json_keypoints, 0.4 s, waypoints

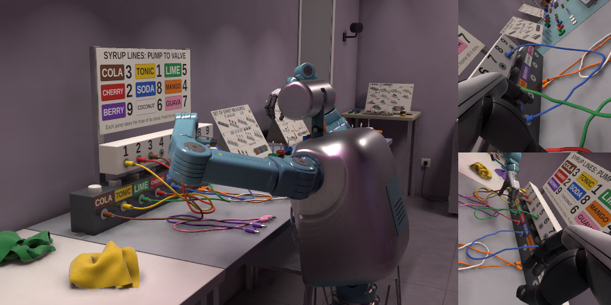R 424 -371 287, 8 17 -98, 58 79 19, 24, tips 15 27 124, 24 67 125, 7 66 125. L 528 100 149, 14 -14 -98, -39 90 -19, 70, tips 15 12 123, 15 -102 125, 6 -43 75. Base. Camera -347 1566 520, 45 -88 -18, -89 -45 0
{"right": {"points": [414.2, -391.6, 404.9, 411.3, -388.2, 282.9, 437.1, -353.1, 291.4], "thumb": [15.0, 27.1, 124.3], "index": [24.0, 66.6, 125.2], "middle": [6.6, 66.4, 125.2]}, "left": {"points": [511.9, 116.9, 266.8, 510.7, 139.9, 140.8, 545.8, 59.1, 157.6], "thumb": [14.8, 12.2, 123.0], "index": [15.3, -101.5, 125.0], "middle": [6.2, -43.5, 75.0]}, "base": [0.0, 0.0, 0.000]}

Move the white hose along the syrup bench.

{"right": {"points": [414.2, -391.6, 404.9, 411.2, -388.3, 282.9, 437.2, -353.0, 291.4], "thumb": [15.3, 26.6, 124.3], "middle": [6.6, 66.5, 125.2]}, "left": {"points": [511.8, 116.9, 266.8, 510.6, 140.2, 140.7, 545.9, 58.9, 157.7], "thumb": [14.8, 12.5, 123.3], "index": [15.6, -105.6, 123.9], "middle": [6.3, -43.2, 74.6]}, "base": [-15.3, -23.9, 0.000]}
